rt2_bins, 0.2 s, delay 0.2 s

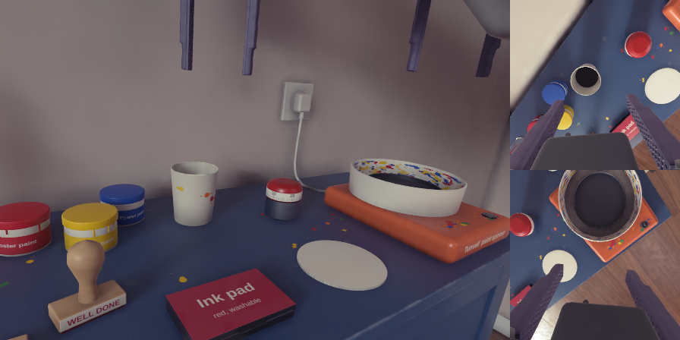R 348 28 1068, 0 0 -100, 0 -100 0, 80. L 313 349 1043, 0 0 -100, 0 -100 0, 80. Camera -186 194 1037, 95 16 -28, 19 -98 8

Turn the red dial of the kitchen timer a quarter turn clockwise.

0 128 128 128 128 128 128 0 134 117 122 128 128 140 0
